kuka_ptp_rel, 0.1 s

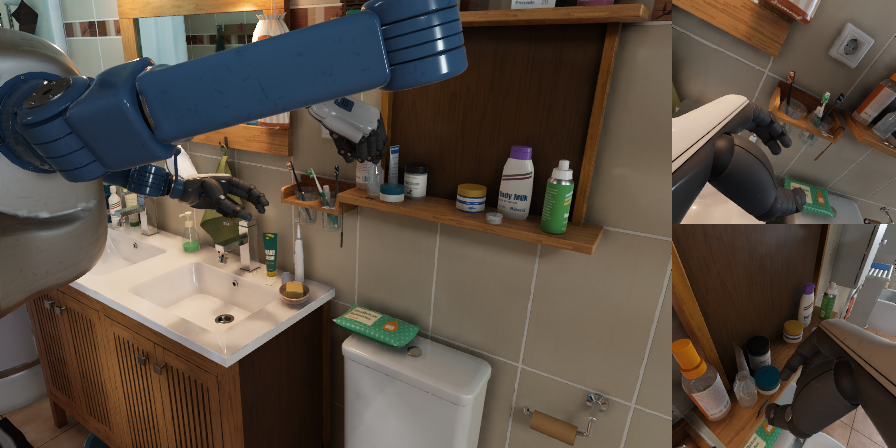R joints 122 61 -115 132 57 -96 151, 679 -344 1325, 51 15 -85, 30 -95 1, 24, tips 21 35 177, 22 98 178, 9 62 106, -14 57 94, -30 55 85. L joints 60 44 -90 135 -6 -61 149, 599 -56 1159, 27 -84 -46, -95 -30 -1, 66, tips 21 -22 177, 33 -110 178, 9 -110 178, -14 -58 94, -31 -55 85. Torso joints 549. Camera -259 -927 1544, 77 54 -33, 58 -82 1

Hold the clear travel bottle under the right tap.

R: PTP_REL {A1 -0.44, A2 -1.82, A3 0.43, A4 -1.18, A5 1.15, A6 -1.77, A7 3.41}
R: GRIP(24.0)
L: PTP_REL {A1 -2.66, A2 -1.10, A3 0.45, A4 -1.34, A5 -3.60, A6 0.65, A7 1.73}
L: GRIP(65.5)
